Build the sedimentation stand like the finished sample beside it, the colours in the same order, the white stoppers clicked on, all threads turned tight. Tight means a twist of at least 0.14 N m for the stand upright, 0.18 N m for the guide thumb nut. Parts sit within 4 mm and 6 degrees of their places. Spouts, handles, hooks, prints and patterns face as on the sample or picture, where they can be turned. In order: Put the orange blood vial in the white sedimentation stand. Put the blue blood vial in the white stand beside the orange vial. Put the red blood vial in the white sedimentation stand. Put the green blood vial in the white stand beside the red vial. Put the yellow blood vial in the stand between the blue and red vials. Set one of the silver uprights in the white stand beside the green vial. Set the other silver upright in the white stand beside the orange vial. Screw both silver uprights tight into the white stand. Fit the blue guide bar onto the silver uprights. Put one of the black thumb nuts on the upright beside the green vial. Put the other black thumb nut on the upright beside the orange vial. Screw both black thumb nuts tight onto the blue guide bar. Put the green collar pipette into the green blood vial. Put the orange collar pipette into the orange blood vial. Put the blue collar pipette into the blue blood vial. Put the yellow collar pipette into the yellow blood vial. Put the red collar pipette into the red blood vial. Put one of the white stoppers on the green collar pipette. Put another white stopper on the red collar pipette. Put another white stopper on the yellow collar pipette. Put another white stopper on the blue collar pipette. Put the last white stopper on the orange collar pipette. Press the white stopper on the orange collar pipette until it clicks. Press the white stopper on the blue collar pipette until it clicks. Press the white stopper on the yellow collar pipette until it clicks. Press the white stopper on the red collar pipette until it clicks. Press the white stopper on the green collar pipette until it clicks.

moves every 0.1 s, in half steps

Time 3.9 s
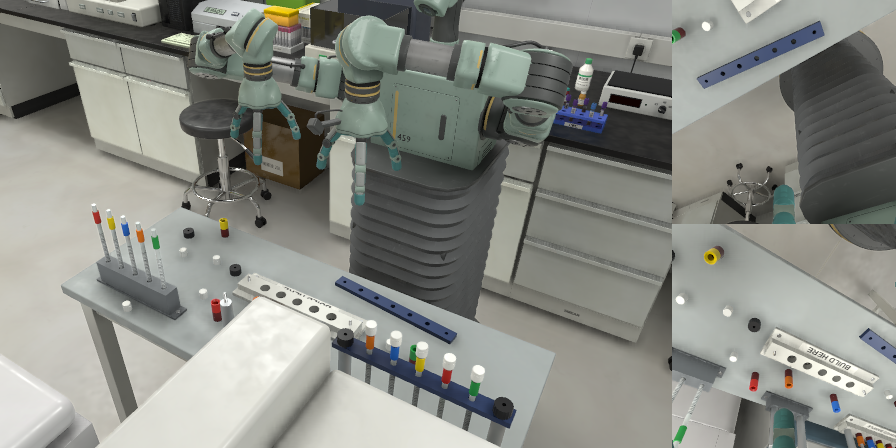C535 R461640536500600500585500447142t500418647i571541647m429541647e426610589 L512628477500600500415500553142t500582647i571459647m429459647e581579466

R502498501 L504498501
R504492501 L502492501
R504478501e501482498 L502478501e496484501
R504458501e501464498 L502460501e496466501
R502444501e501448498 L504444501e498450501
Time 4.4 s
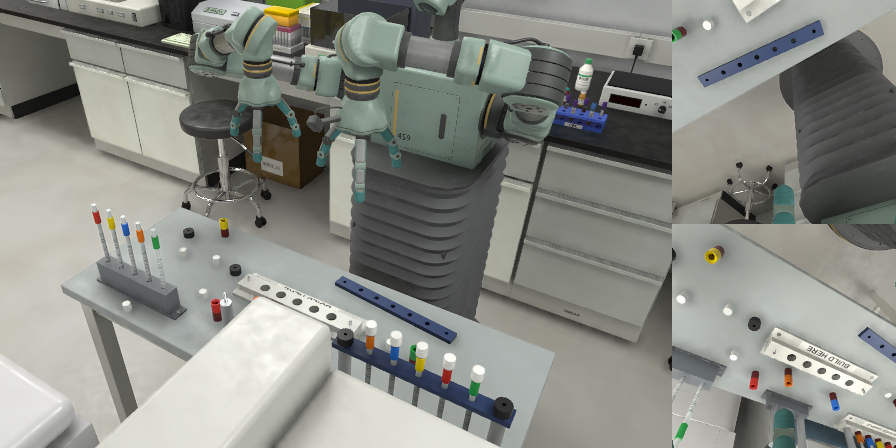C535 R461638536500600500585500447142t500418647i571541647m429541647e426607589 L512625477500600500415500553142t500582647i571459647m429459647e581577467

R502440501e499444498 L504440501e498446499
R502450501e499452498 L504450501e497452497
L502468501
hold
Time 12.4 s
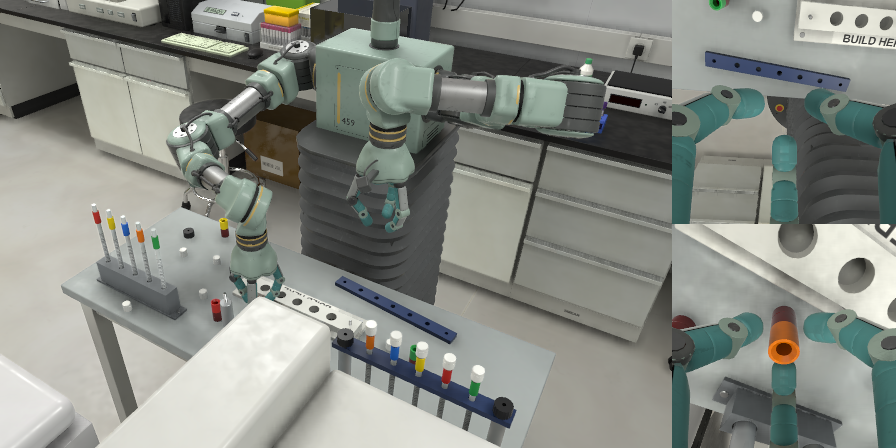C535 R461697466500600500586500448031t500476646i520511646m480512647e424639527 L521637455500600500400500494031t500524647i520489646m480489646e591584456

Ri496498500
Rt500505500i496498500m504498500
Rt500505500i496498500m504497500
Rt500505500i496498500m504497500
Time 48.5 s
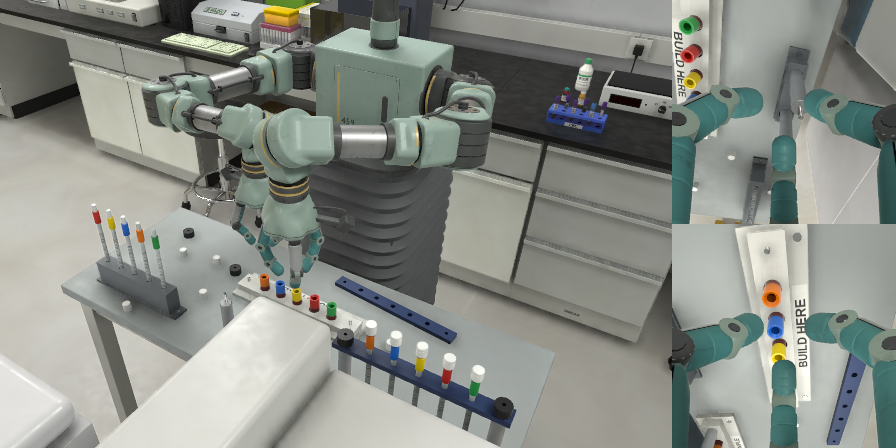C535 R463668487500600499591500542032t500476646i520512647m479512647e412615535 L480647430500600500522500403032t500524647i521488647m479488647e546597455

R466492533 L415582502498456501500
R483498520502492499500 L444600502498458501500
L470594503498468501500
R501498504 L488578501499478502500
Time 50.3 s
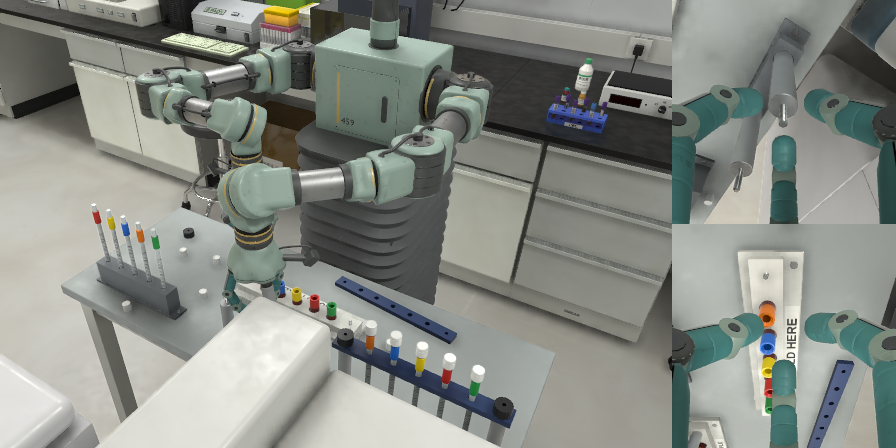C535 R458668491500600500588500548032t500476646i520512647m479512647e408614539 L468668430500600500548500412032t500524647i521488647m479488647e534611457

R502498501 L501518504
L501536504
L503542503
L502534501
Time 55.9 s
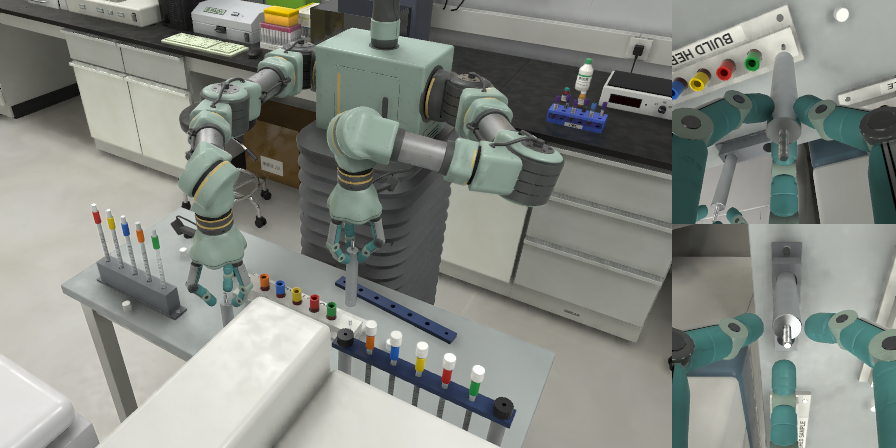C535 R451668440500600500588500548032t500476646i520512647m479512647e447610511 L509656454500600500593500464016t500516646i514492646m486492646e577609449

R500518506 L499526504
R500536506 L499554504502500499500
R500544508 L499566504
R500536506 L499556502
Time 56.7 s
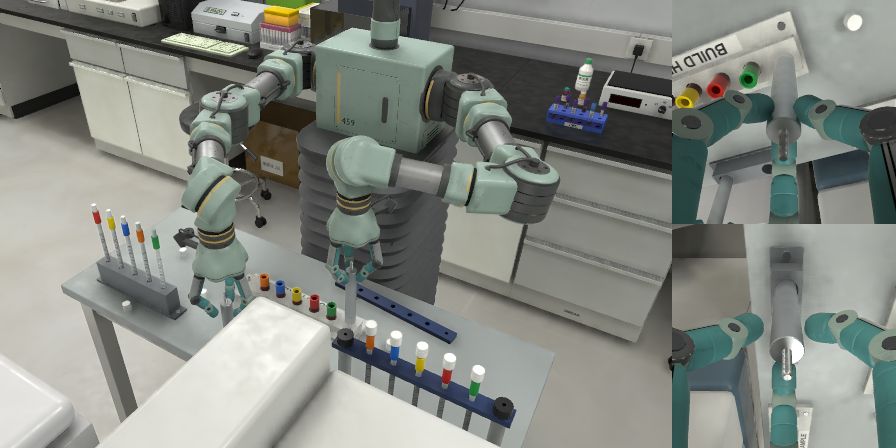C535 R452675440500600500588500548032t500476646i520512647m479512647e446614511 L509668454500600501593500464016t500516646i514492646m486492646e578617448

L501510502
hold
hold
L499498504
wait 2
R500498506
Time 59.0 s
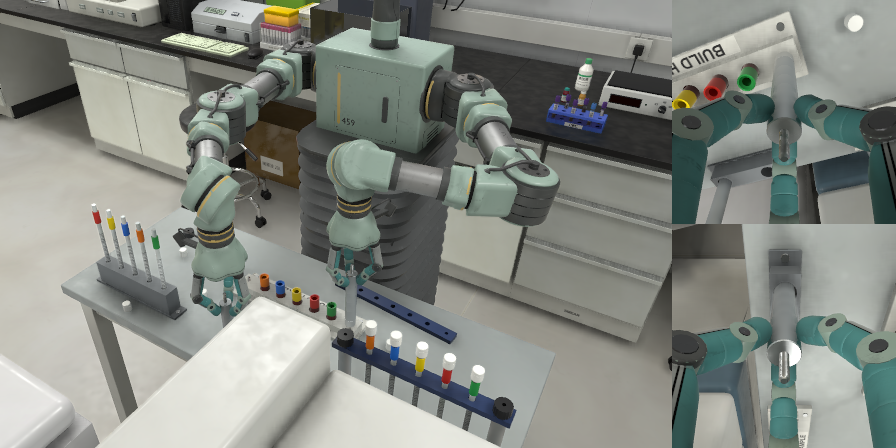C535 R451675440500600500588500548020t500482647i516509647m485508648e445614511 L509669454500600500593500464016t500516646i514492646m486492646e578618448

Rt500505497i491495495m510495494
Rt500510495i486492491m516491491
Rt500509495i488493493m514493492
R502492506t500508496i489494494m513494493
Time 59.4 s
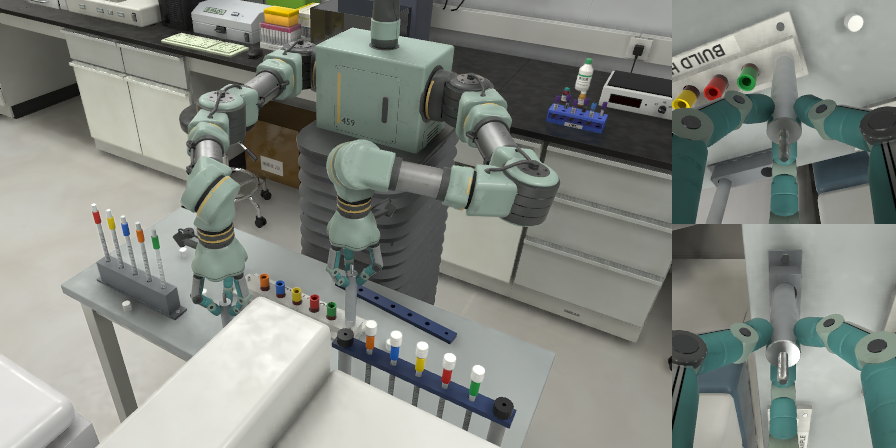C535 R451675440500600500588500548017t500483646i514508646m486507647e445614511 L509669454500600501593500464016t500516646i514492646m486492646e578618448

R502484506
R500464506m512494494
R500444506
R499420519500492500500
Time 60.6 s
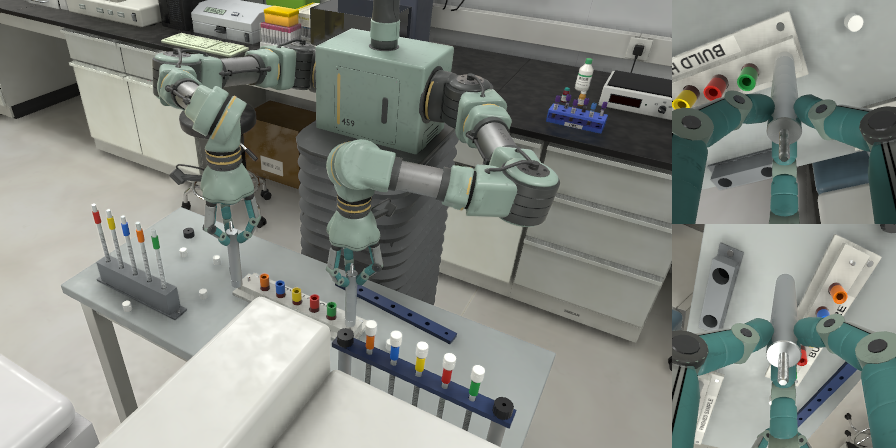C535 R453653466499600499560501580017t500484646i514508646m486508647e420600529 L509669454500600500593500464016t500516646i514492646m486492646e578618448

R508504633501448498500
R507512615501456498500
R507518588501470498500
R505516553
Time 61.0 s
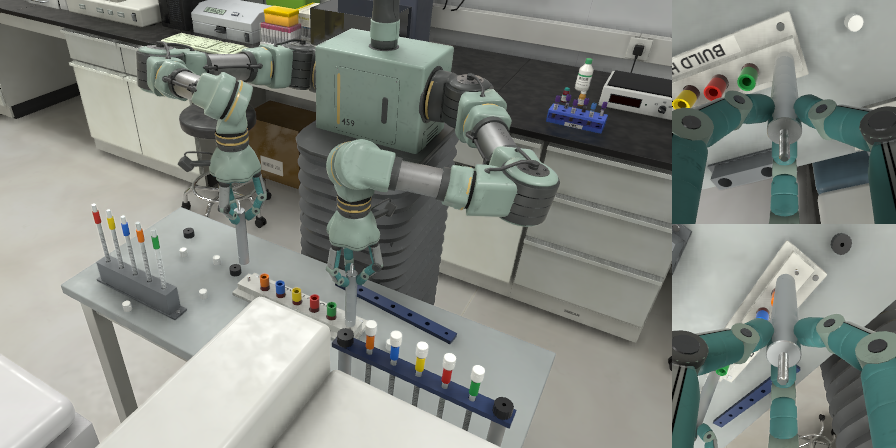C535 R454654485500600499539501592017t500484646i514508646m486508647e410600540 L509669454500600500593500464016t500516646i514492646m486492646e578618448

R502510529
hold
hold
hold
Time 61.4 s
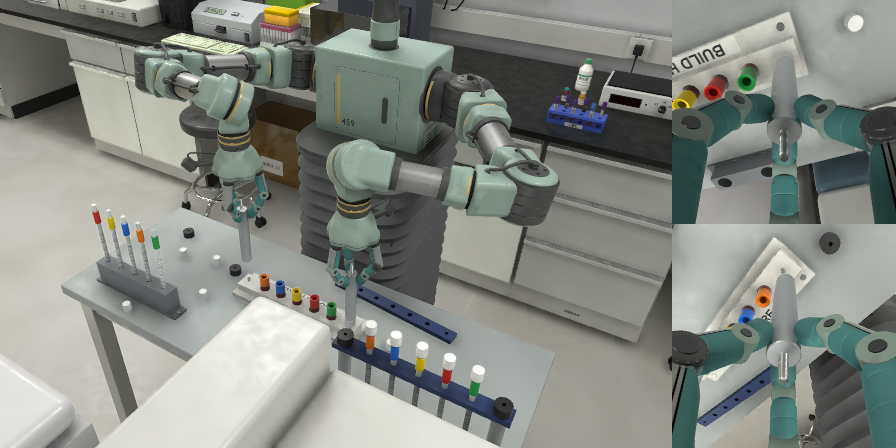C535 R454656488500600500537500593017t500484646i514508646m486508647e408601542 L509669454500600500593500464016t500516646i514492646m486492646e578618448

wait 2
R501496502
R500496500
hold
R500496500
hold
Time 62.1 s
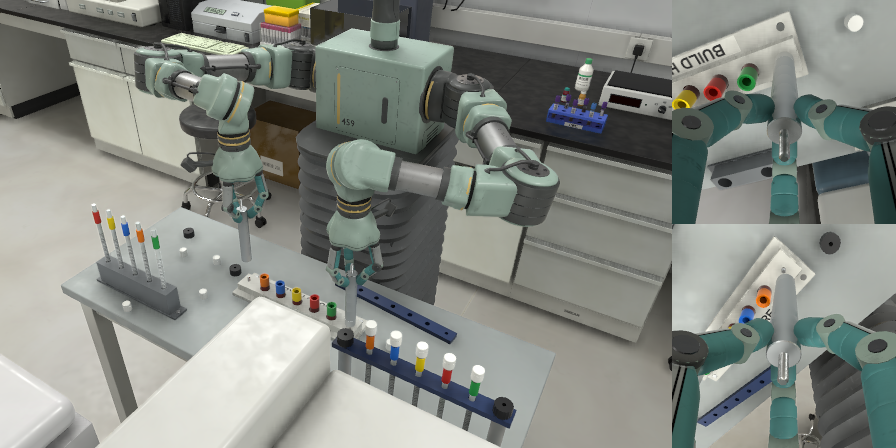C535 R454656487501600500537500593017t500484646i514508646m486508647e408601541 L509669454500600500593500464016t500516646i514492646m486492646e578618448

hold
R499528502498500501500
R499554502496500499500
R497566503
R499554502
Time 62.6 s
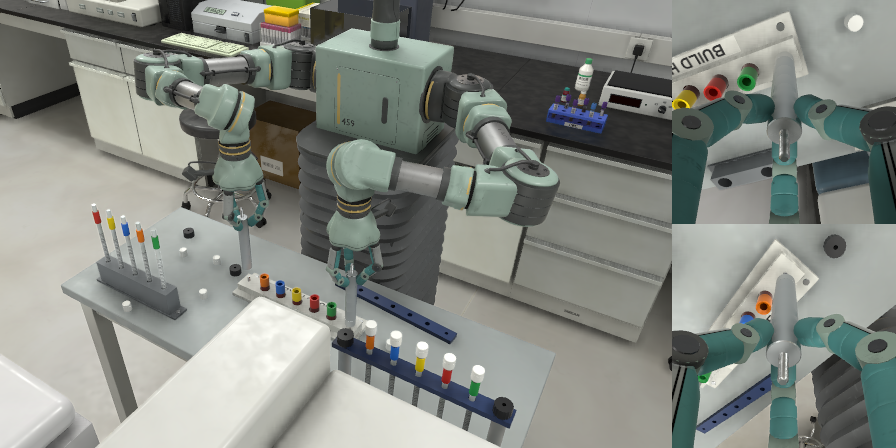C535 R454662487501600499537501593017t500484646i514508646m486508647e407606541 L509669454500600500593500464016t500516646i514492646m486492646e578618448

R499538502
R501526504
R501520504
R501516504
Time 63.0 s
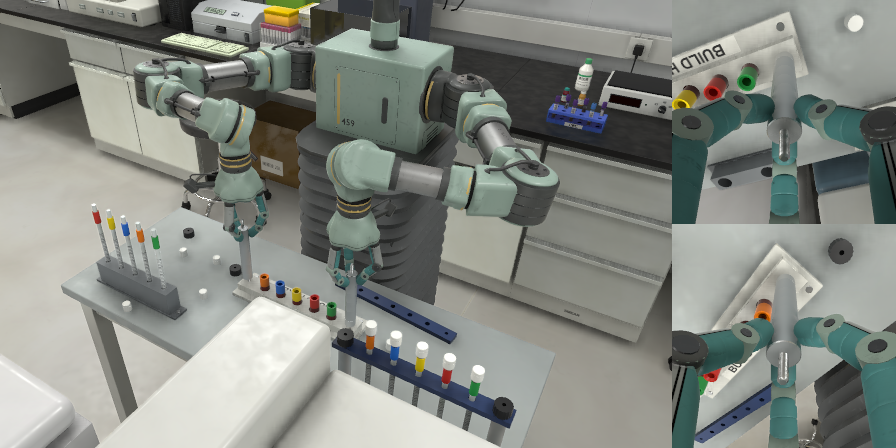C535 R454668487501600498537501593016t500484646i514508646m486508647e407609542 L509669454500600500593500464016t500516646i514492646m486492646e578618448

R501512504
L499498504
R499512504 Lt499488494m517507491
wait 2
R499502504
R499494504
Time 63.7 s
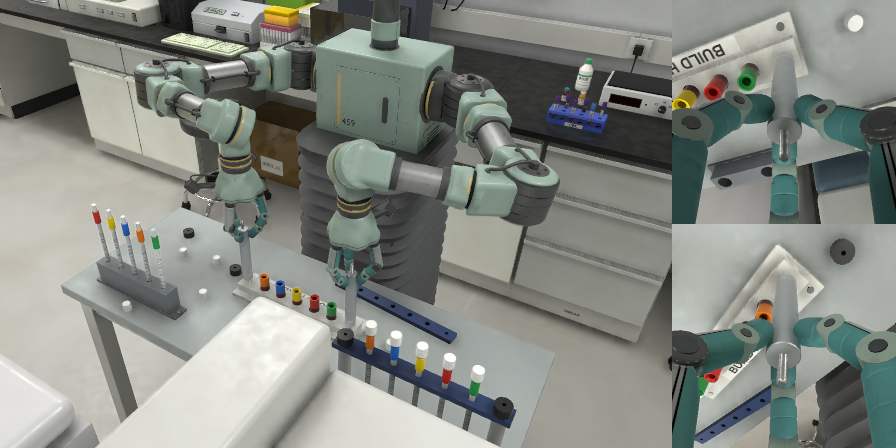C535 R454668487501600498537502593016t500484646i514508646m486507646e407610542 L509669454500600500593500464016t500516646i514492646m486492646e578618448

R501492504
hold
R503494503498500499500
hold
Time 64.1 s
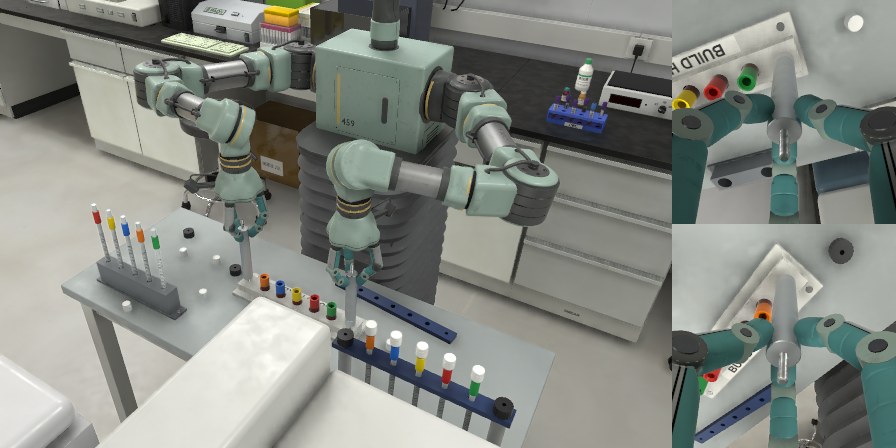C535 R454667487501600498537501593016t500484646i514508646m486507646e407609542 L509669454500600501593500464016t500516646i514492646m486492646e578618448

hold
Rt500512494i484493492m516492491
hold
R501496504
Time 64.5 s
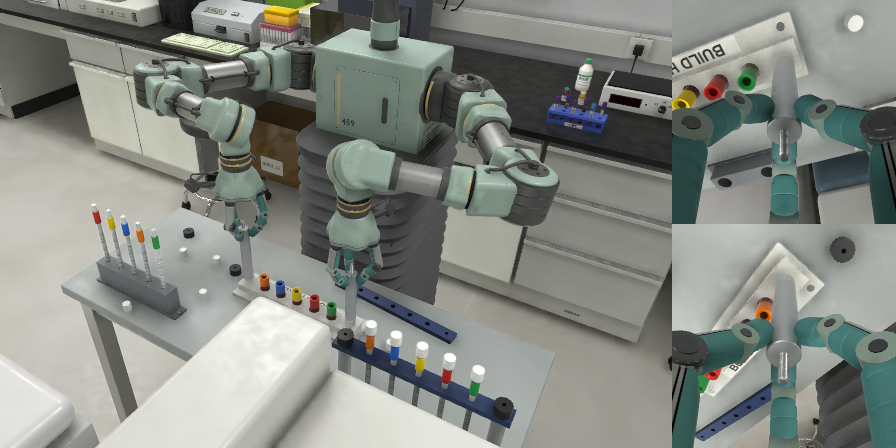C535 R454667487501600497537502593017t500484646i514508646m486508646e407610542 L509669454500600500593500464016t500516646i514492646m486492646e578618448

hold
R500496506
hold
R500500506
R499504504
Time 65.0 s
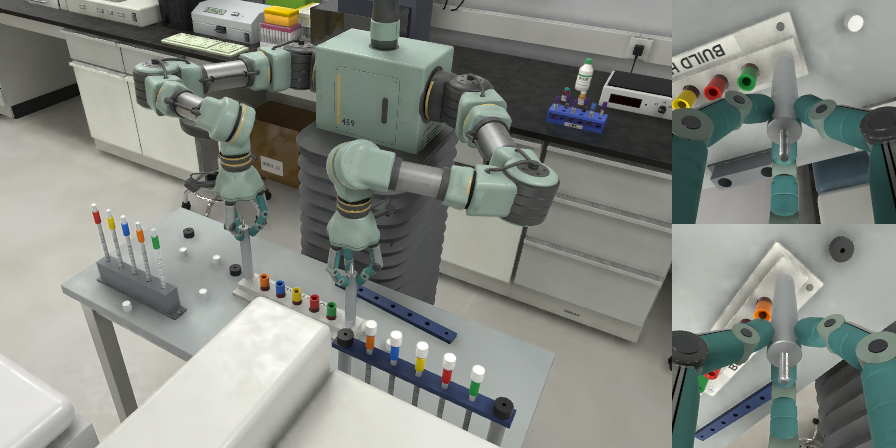C535 R454667488501600497537502593017t500484646i514508646m486508646e406610542 L509669454500600500593500464016t500516646i514492646m486492646e578618448

R499510504
R499514502
hold
hold
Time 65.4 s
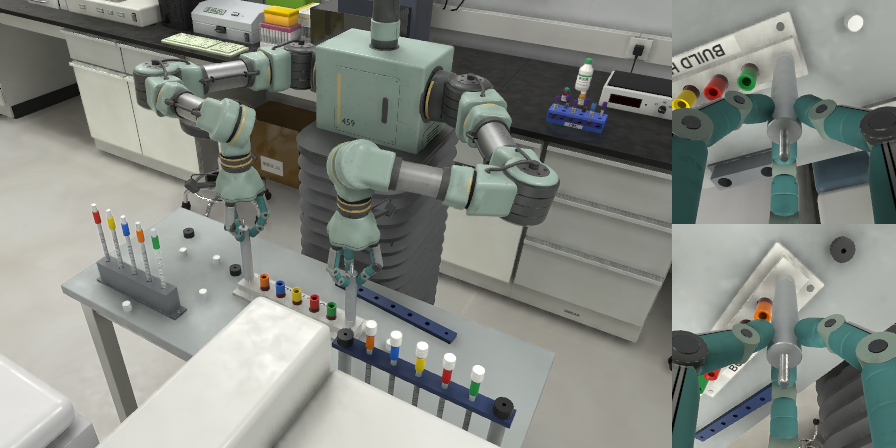C535 R454668488501600497537503593016t500484646i514508646m486508646e406610542 L509669454500600500593500464016t500516646i514492646m486492646e578618448

R499512504
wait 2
R499502504
R499492504
R499488504
R499488504
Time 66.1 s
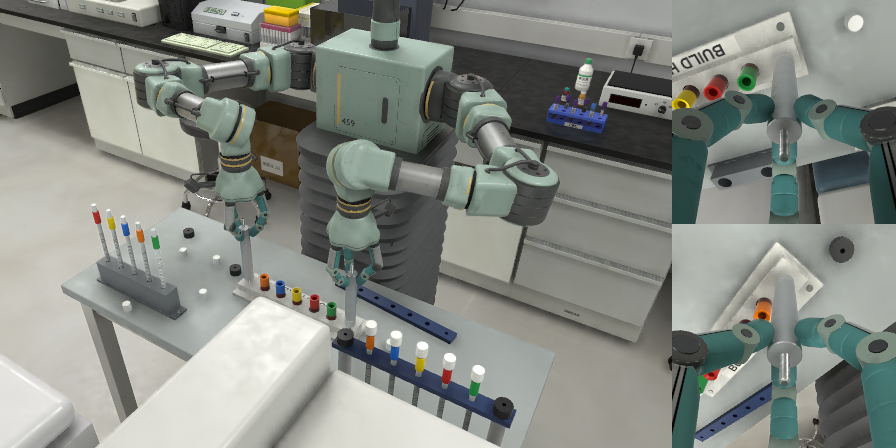C535 R454667488501600497537502593016t500484646i514508646m486508646e406610542 L509669454500600500593500464016t500516646i514492646m486492646e578618448

hold
hold
hold
hold
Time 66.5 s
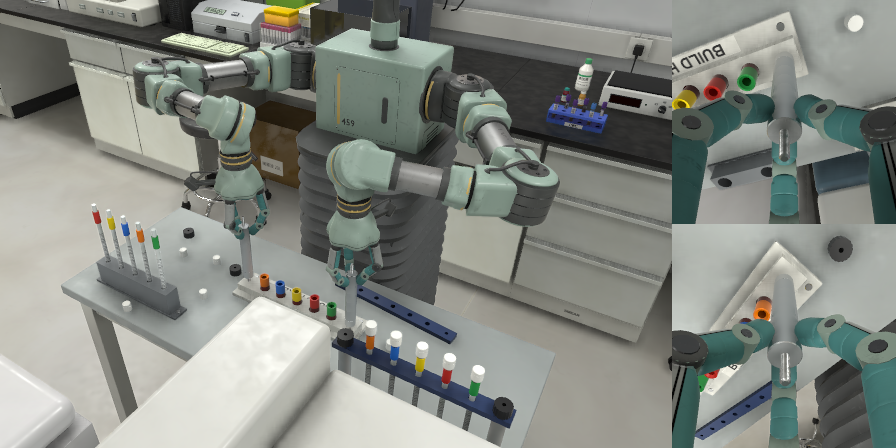C535 R454667488501600497537502593017t500484646i514508646m486508646e406609542 L509669454500600500593500464016t500516646i514492646m486492646e578618448

R500498500504500501500
R501500498507500502500
hold
hold
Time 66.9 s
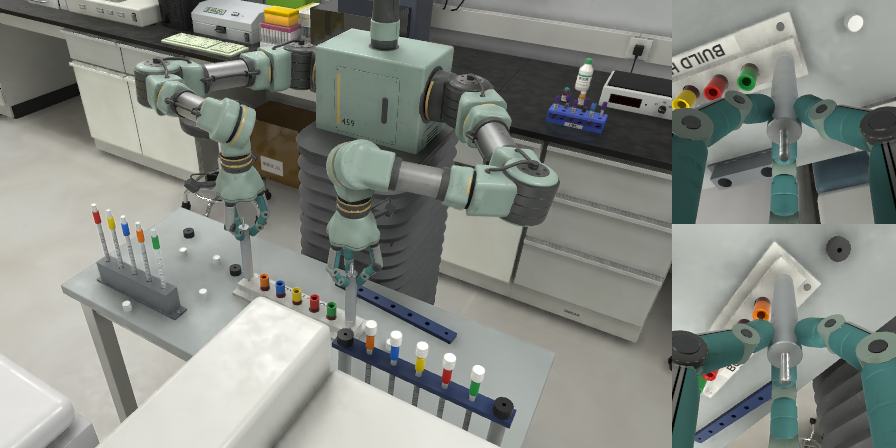C535 R454667487501600500537500593017t500484646i514508646m486508646e408609541 L509669454500600500593500464016t500516646i514492646m486492646e578618448

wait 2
R499498504
R499500504
R499504504
R499506504
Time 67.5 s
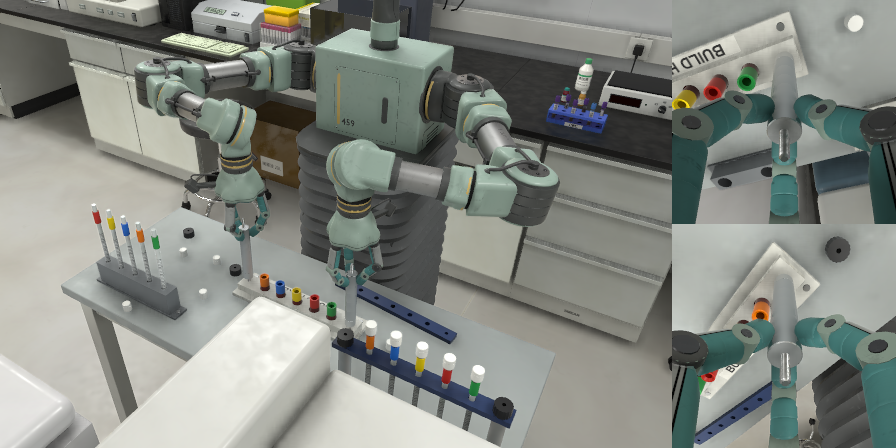C535 R454667487500600500537500593017t500484646i514508646m486508646e408609541 L509669454500600500593500464016t500516646i514492646m486492646e578618448

R499510504
R499512504
hold
R501504502
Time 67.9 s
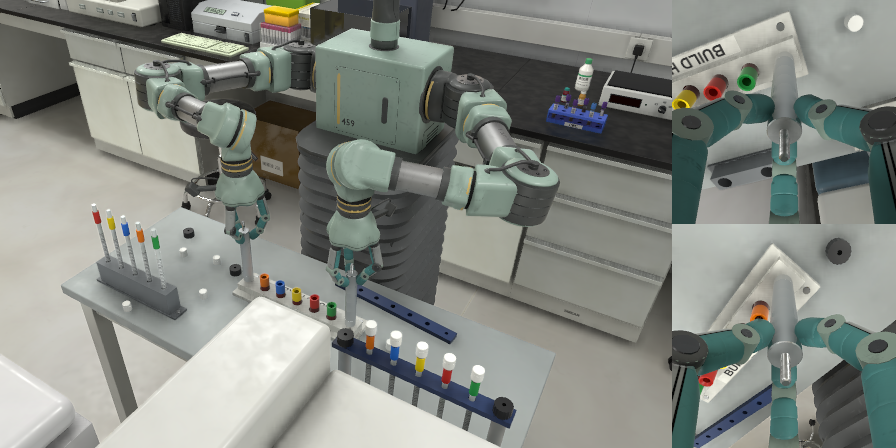C535 R454669487500600500537500593017t500484646i514508646m486508647e408610541 L509669454500600500593500464016t500516646i514492646m486492646e578618448

hold
hold
R499498504500544500500t500514492i481491489m520491489 L499498504500542500500t499485493i482510489m520510488
R499498504500590500500t500519489i475488484m526487484e501532496 L499498504500586500500t499481490i476513484m525513483
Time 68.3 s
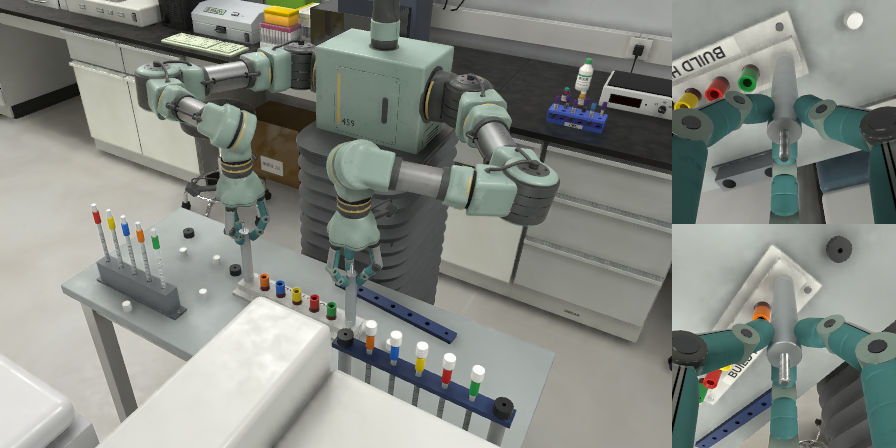C535 R454669487500600500545500589016t500484645i514508646m486508646e408610540 L509669454500600500590500456016t500516646i514492646m486492646e578618448

R499498504500628500500i474487483m526486483 L499498504499622498500t499480489i476514483m526513482
R499498504500644500500t500519489 L499498504498636499500t499480489
R499498504500648500500 L499498504498642501500t499480489
R499498504498650501500 L501496504500644500500t499480489
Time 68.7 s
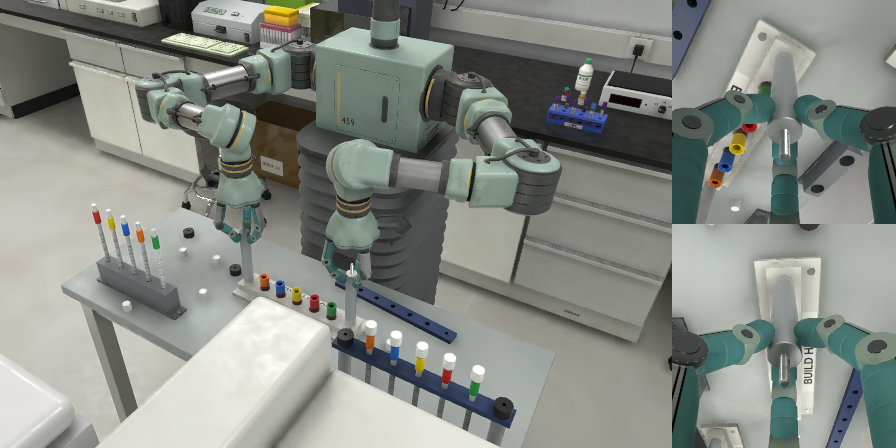C535 R454670487500600500594500534016t500485645i514508646m486508646e407616540 L509669454501600499539499408015t500516646i514493646m486493646e578613449

R499498504498652501500 L501496502500644500500t499480489
R499498504500652500500 L499498502500644500500
R501498504500652500500 L499496502500644500500
R501498504500652500500 L499498502500642500500
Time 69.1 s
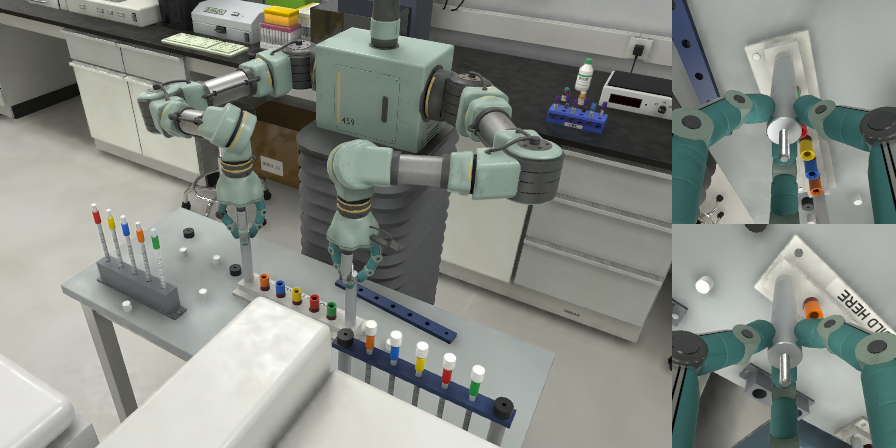C535 R454670487500600499589500455016t500485645i514508646m486508646e408622540 L509669454500600499464500407015t500516646i514493646m486492646e579608449

R501498504500652500500 L499496502500642500500
R501498504500644500500 L499498502500642500500
R501498504500606500500 L499496502500642500500
R501498504500562500500 L499496502500644500500
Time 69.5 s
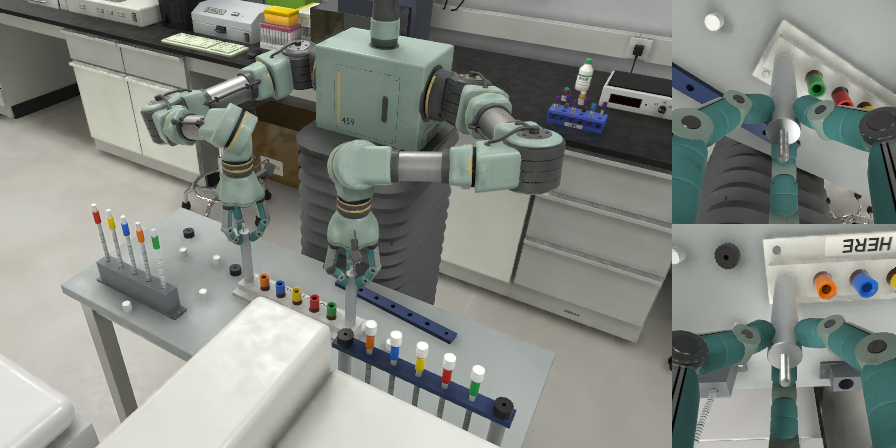C535 R454670487500600500538500408016t500485645i514508646m486508646e409628539 L508670454500600500409500458015t500515646i514492646m486492646e578604449

L499496504498644501500
L499498504498642501500
L499498504500642500500
L499498502500642500500
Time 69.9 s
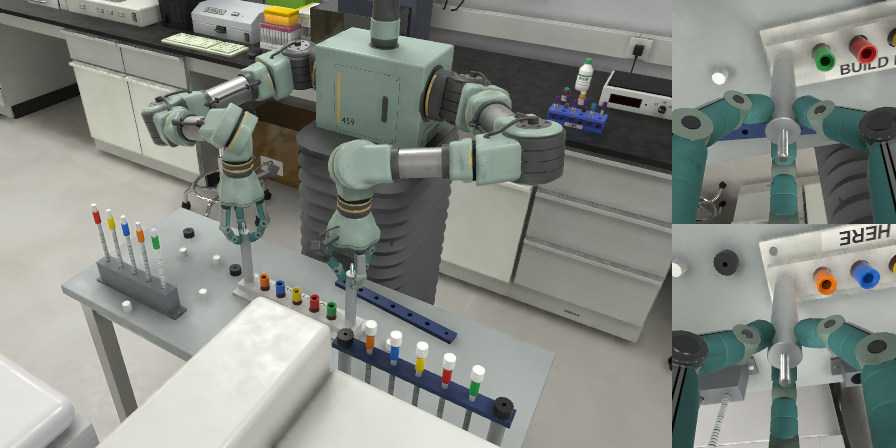C535 R454670487499600499532500405016t500485645i514508646m486508646e410629539 L508670454499600499405500532015t500515646i514492646m486492646e578600450

L499496502500642500500
L499496502500644500500
L499496502500644500500
L499498502500644500500
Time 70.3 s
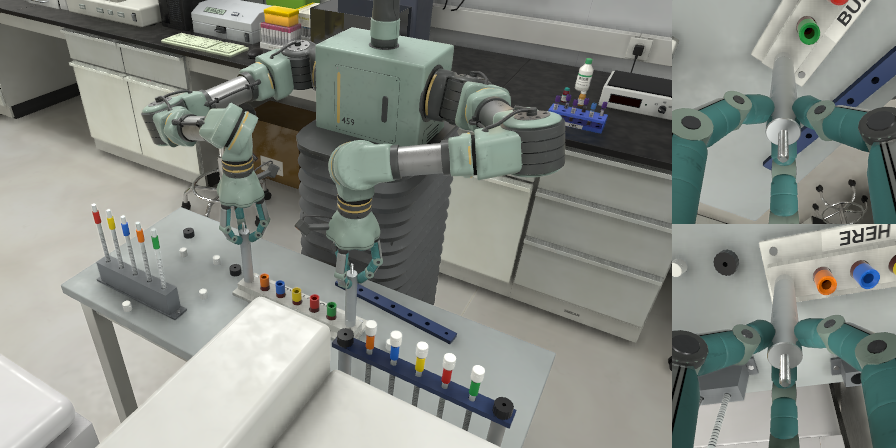C535 R454670487499600499532500405016t500485645i514508646m486508646e410629539 L508670454499600500455500589015t500515646i514492646m486492646e578597451

Rm527486482 L499498504500642500500
L499496504500642500500
L499496504500642500500
L499496504500642500500
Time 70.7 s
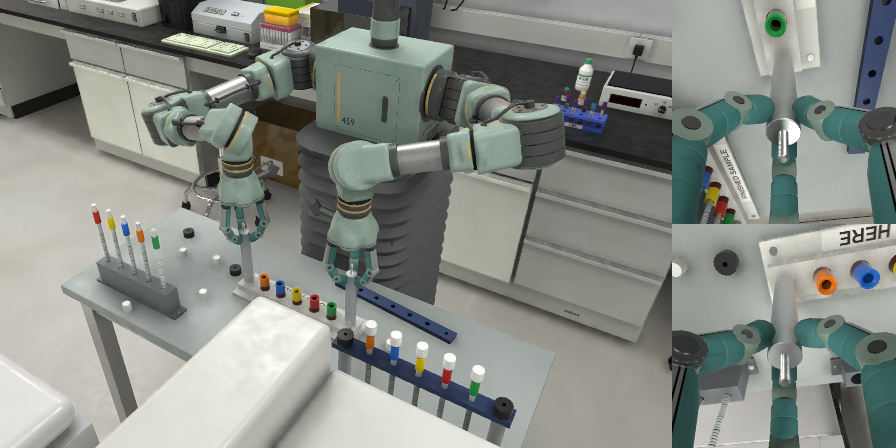C535 R454670487499600500532500405016t500485645i514508646m486508646e410629539 L508670454500600501529500596015t500515646i513492646m486492646e577594451

L499498504500642500500
L499498504500636500500
L499498504500600500500
L499496504500560500500
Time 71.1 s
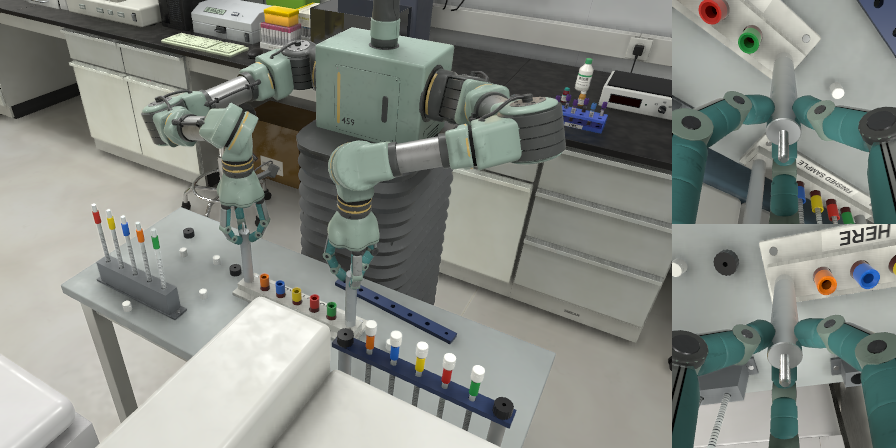C535 R454670487499600500532500405016t500485645i514508646m486508646e410629539 L509670454500600501582500558015t500515646i513492646m486492646e577592452

hold
hold
hold
hold
Rt500514493i480490488m521490488 L499498504t499485492i481511488m521510488
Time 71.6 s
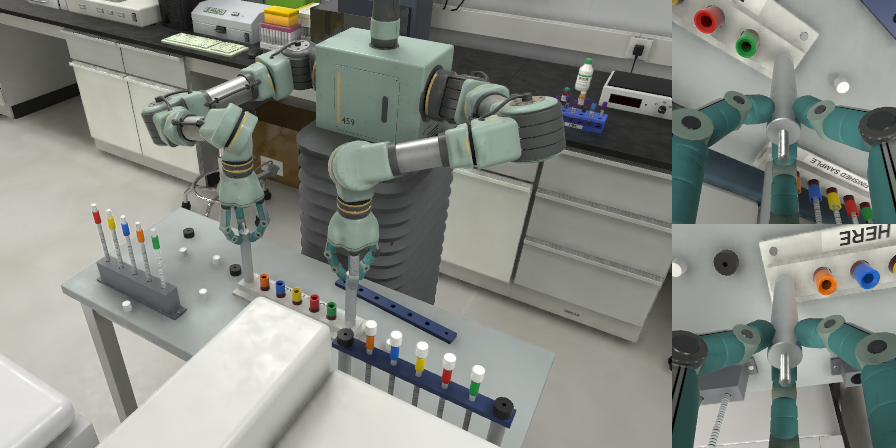C535 R454670487499600499532500405016t500484645i514508646m486508647e410629539 L509670454500600501586500552016t500516646i514492646m485492646e576592452

Rt500505498i493496497m508496497 Lt500495498i493504497m508504497
Rt500499500i501500500m499500500 Lt500501500i501500500m499500500
Rt500498500i502501500m498501500 Lt500502500i502499500m498499500
Rt500497500i503501500m498501500 Lt500503500i503498500m498498500
R499500502i502501500 L499498502
Rm499501500 Li502499500
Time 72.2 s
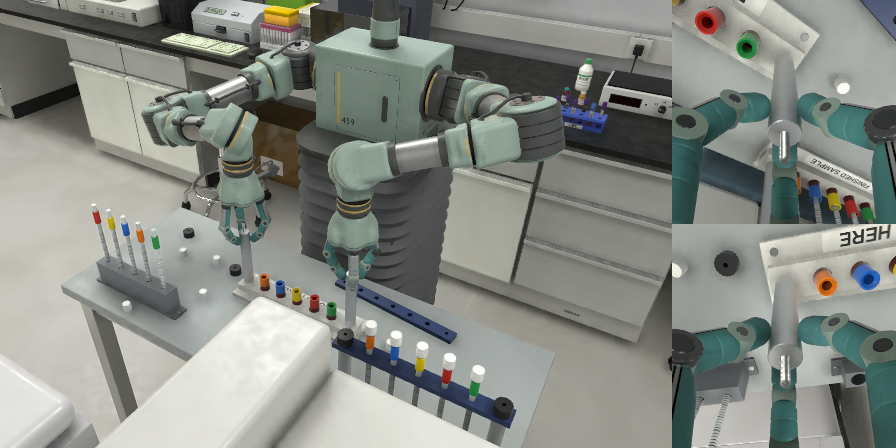C535 R454670488500600500532500405023t500481646i517510646m483510647e410629539 L508670454500600501586500552023t500519646i516490646m482490647e576592452

Rm499501499 Lm500500499
Ri501501500m498501500
Rt500499501m498501500
R501498502500492500500t500498501i501501500 L501498502500492500500
R501496502500456500500 L501498502500456500500
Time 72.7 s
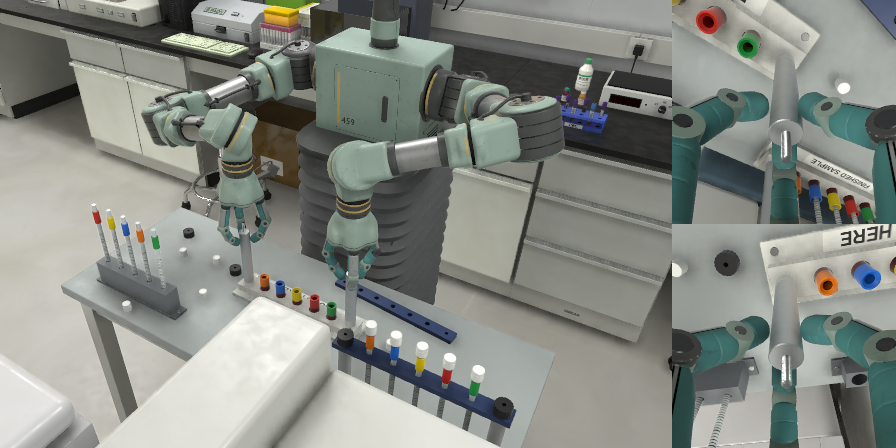C535 R454670488500600500533500406026t500480646i518511647m481511647e410629539 L508670454500600501585500552024t500519646i517490646m482490646e576592452

R501496502500414500500t500498500i501500500 L501496502500412500500
R501494502500378500500 L501496502498376501500
R501496504500362500500e494464502 L501496502498360499500i501500500
R501496502500356500500 L503496503500354500500
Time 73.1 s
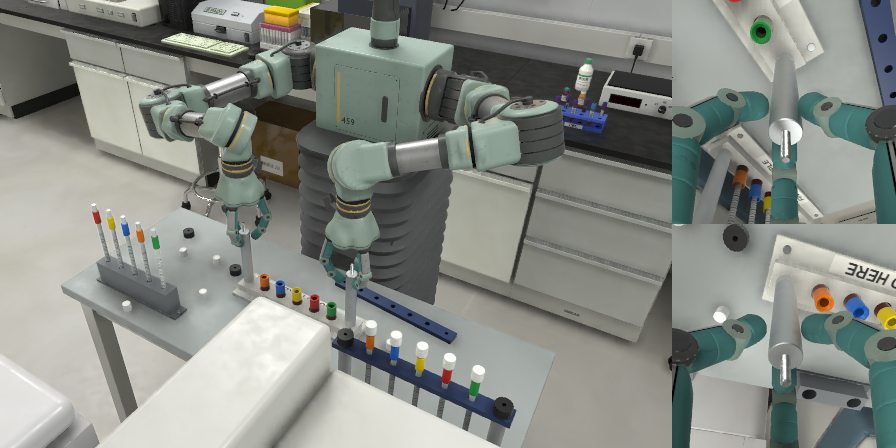C535 R454670488500600500576500435028t500478646i519511647m481511647e409624539 L508669454500600500546500589024t500519646i517490646m482490646e577593451

R501496502500354500500 L501496502500352500500t500501500
R501494502500354500500 L502496501500350500500
R501494502500352500500 L501496502500350500500m499500501
R501496502500352500500 L501498502500350500500t500501500i500499500m499499501
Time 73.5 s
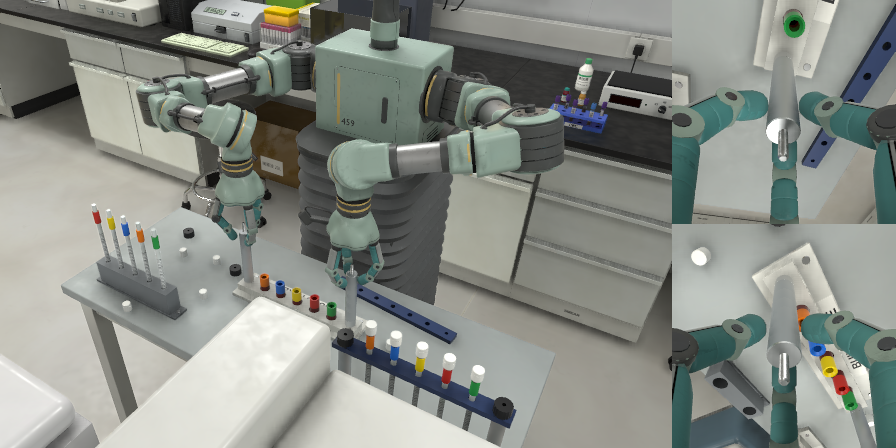C535 R454669488500600500600500508028t500478646i519511647m481511647e408618540 L508669454500600500469500595025t500520646i518490646m482490646e578597451

R501498502500352500500 L501496502498350501500t500501500i501499500
R501496502500354500500 L501498504500350500500t500501500
R501496502500354500500 L501498504500352500500t500501500
R501496504500354500500e501472502 L501498504500352500500
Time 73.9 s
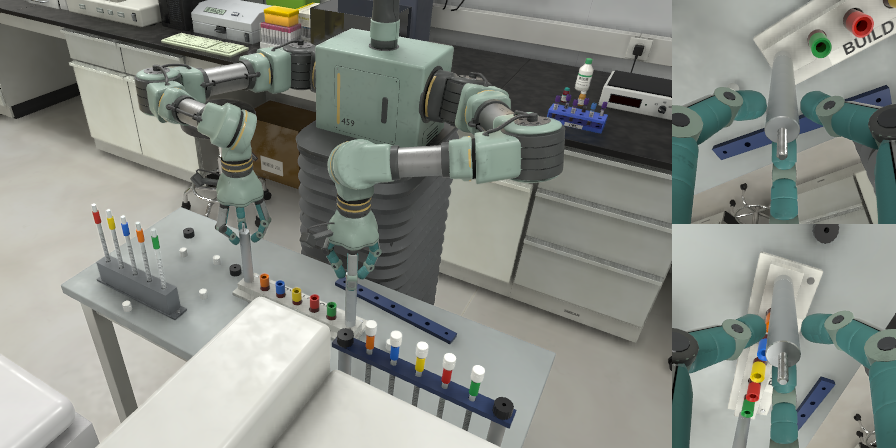C535 R454669487500600500571500570028t500478646i519511647m481511647e408612540 L508669454500600500415500552027t500521646i519489646m481489647e578600450

R501498504500352500500 L501498502500352500500
R501498504500352500500 L501496502500350500500
R501498502500352500500 L501498502500350500500
R501498502500352500500 L501496502500350500500
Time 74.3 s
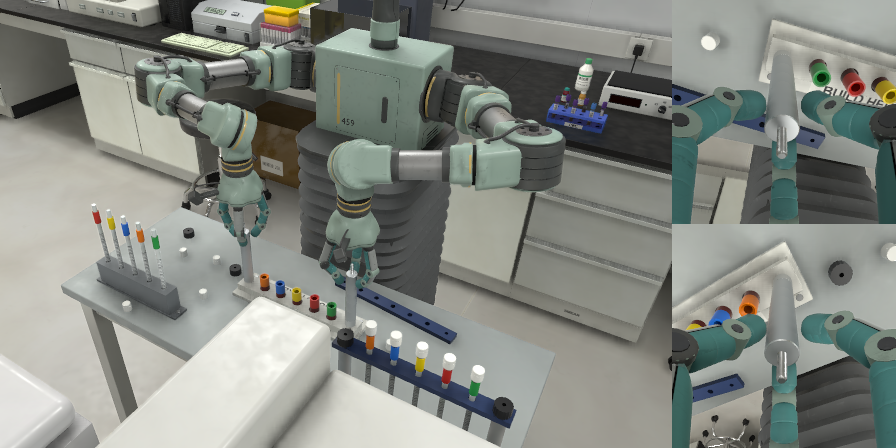C535 R454669488500600500490500600028t500478646i519511647m481511647e408607541 L508669454500600500406500466027t500522646i519489646m481489647e579604450

R501498502500354500500 L501498502500350500500
R501498502500354500500 L501498504500350500500
R501496502500354500500 L501498502500352500500
R501496502500352500500 L501498502500352500500
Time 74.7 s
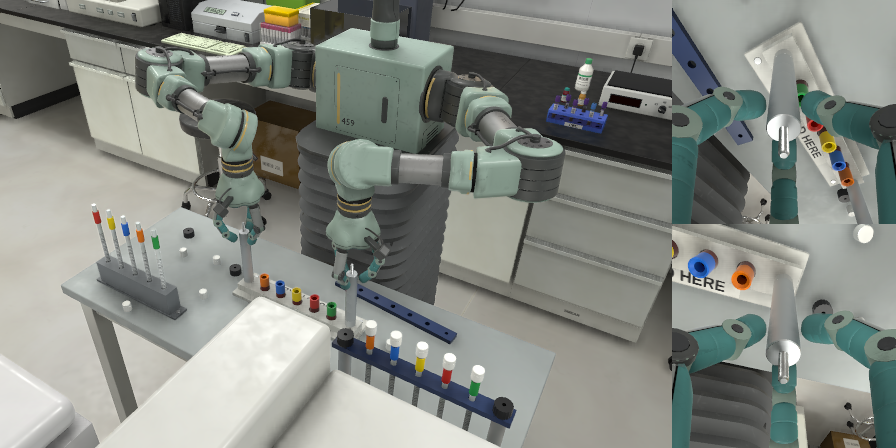C535 R454669487500600500423500563028t500478646i519511647m481511647e409602541 L508669454500600500459500409027t500522646i519489646m481489647e579608449

R499496502500352500500 L501498502500352500500
R501498504499352498500 L501498502500350500500
R501498502499352498500 L499498504500350500500
R501498504500352500500 L499496504500350500500
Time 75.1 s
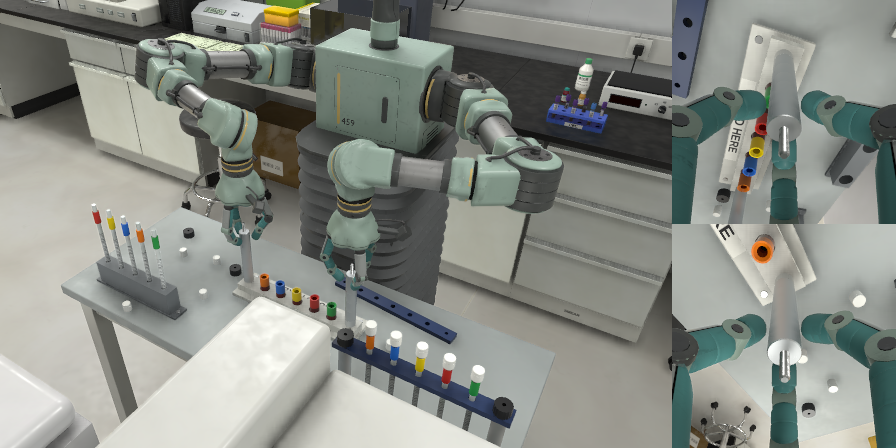C535 R454669488500600500401500489028t500478646i519511647m481511647e410598541 L508669454500600500537500407027t500522646i519489646m481489647e579613449

R501498502500352500500 L499496504500358500500
R501498502500352500500 L501496502500396500500
R501498502500354500500 L501498502500438500500
R499496502500354500500
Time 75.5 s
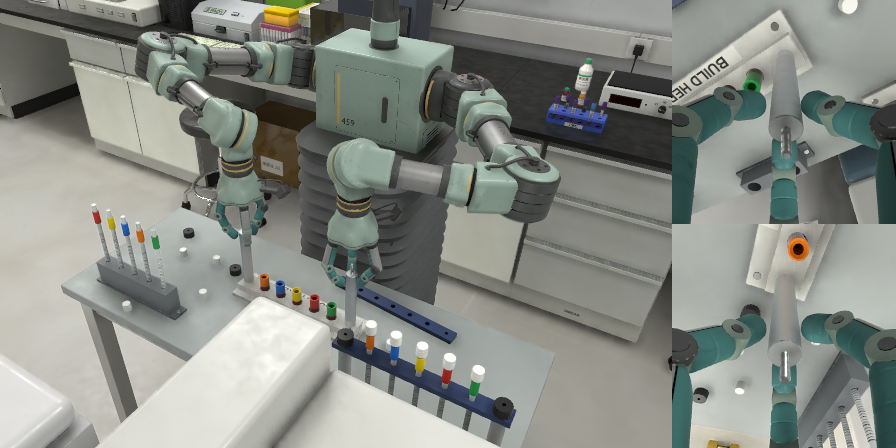C535 R454669487500600500438500421028t500478646i519511647m481511647e411594541 L508669454500600500585500447027t500522646i519489646m481489647e578617448

R499498502500360500500
R501496504500396500500
R501498502
R501498504500474500500
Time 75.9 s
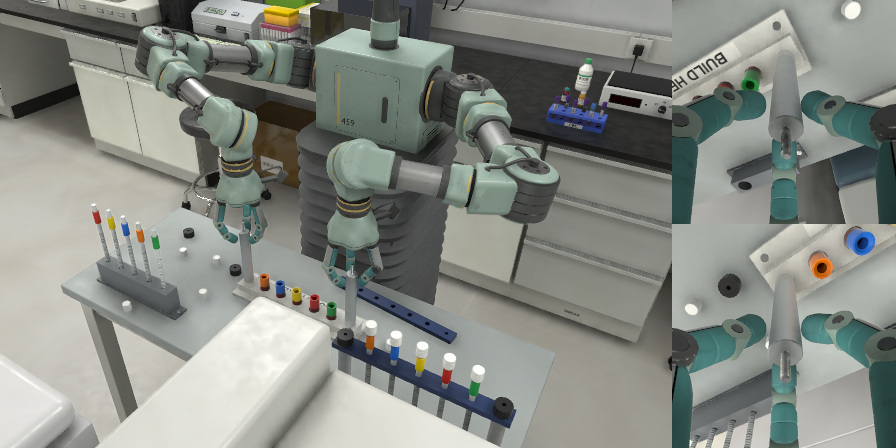C535 R454669487500600500495500400028t500478646i519511647m481511647e411592541 L508669454500600500587500450027t500522646i519489646m481489647e578617448

hold
hold
hold
Rt500504500i496498500m504497500 Lt500497500i497502500m504502500
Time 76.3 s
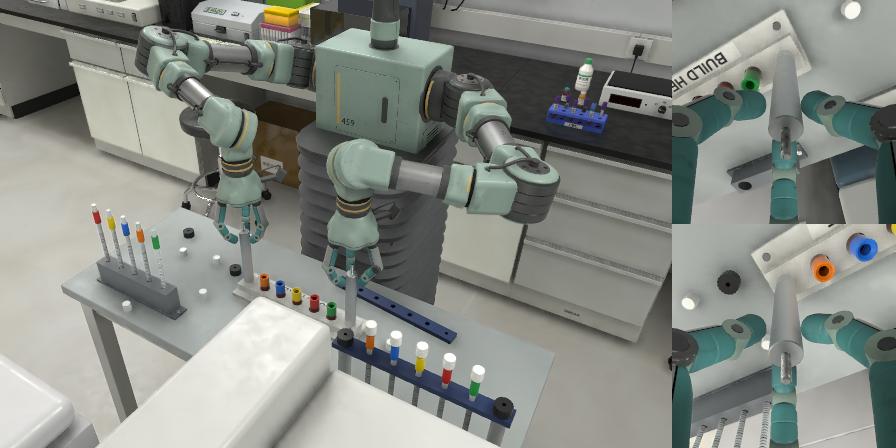C535 R454669488500600500499500400028t500478646i519511647m481511647e411592541 L508669454500600500587500450027t500522646i519489646m481489647e578617448

Rt500505500m505497500 Lt500496500i496502500
Ri496498500 Li496502500m505503500
Rt500505500i495497500m506497499 Lt500501500i496502500m505503500
R501498502t500505500i500500499m501499499 Li496503500m505503500
Rt500501500i498499499m502499499 Li496503500m500500499
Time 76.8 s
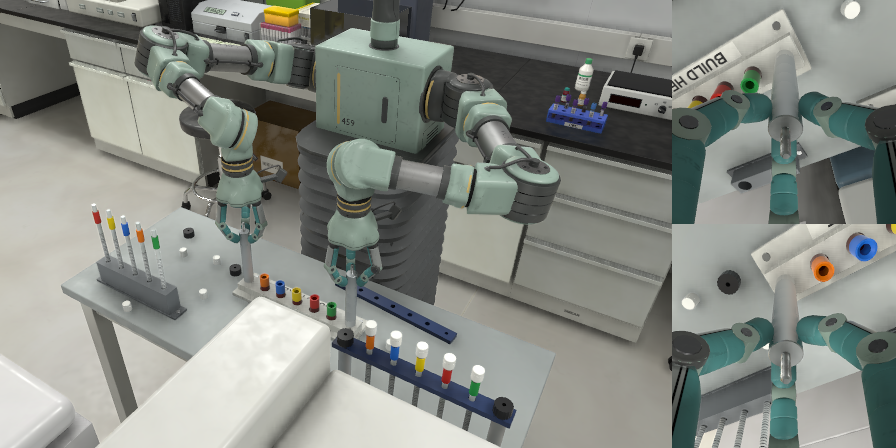C535 R454669488500600500499500400019t500483647i516509647m485509648e411592541 L508669454500600500587500450020t500520646i515491647m485492647e578617448

R501498502t500507496i488493494m512493494 Lt500495498i495503497m507504496
Rt500514491i478487487m522487486 Lt500486495i485508491m517509490
Rt500520488i472484481m528484480 Lt500484493i482510488m521511488
Rm527485481
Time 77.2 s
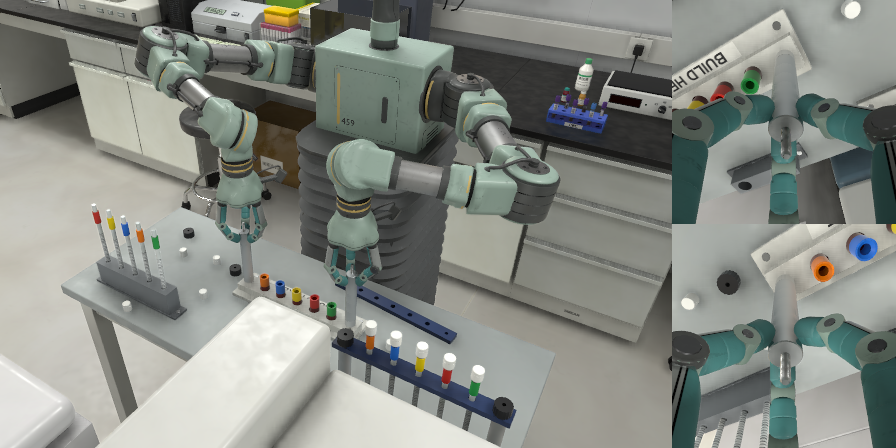C535 R454669487500600500499500400016t500485646i515508646m486507646e412592541 L508669454500600500587500450016t500518646i513492646m487492646e578617448

R501496504500508500500i474486482m527486482 L501496504500508500500m519511488
R501496502500544500500 L501496504500546500500
R501496502500586500500 L501496504500588500500
R501496502500622500500e493524498 L501496502500624500500
